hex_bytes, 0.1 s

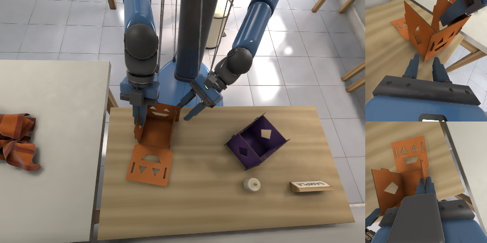R -84 537 226, -8 87 -50, -99 0 16, 6. L 50 566 270, -66 58 -47, -58 0 81, 36. Base. Camera 620, 7 92 38, 100 -8 0

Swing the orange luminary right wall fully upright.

7F381C7BD8418CC79EFFF7A97AB7E47F28177FDEC5800800800
